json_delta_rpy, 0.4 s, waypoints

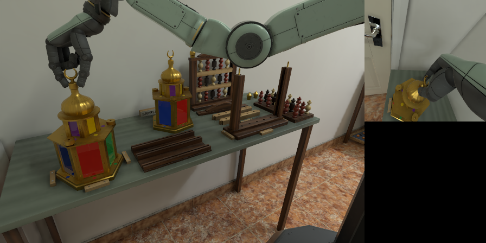R 853 -212 276, 5 19 -98, 97 -23 0, 11, tips 21 34 148, 21 74 150, 8 54 84, -13 50 75. Base. Camera 679 383 423, -16 -89 -43, -98 19 -1

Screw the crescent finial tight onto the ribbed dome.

{"arm": {"rotation": {"roll": 0.0, "pitch": 0.1, "yaw": 0.0}, "grip": 0.03, "thumb": {"thumb_x": -18.0, "thumb_y": 5.4, "thumb_z": 0.3}, "index": {"index_x": 15.7, "index_y": -5.2, "index_z": 0.1}, "middle": {"middle_x": 0.0, "middle_y": -0.1, "middle_z": -0.8}, "ring": {"ring_x": 0.0, "ring_y": 0.0, "ring_z": -0.8}}, "base": {"forward": 0.2, "left": 0.0, "turn_left": 0.0}}
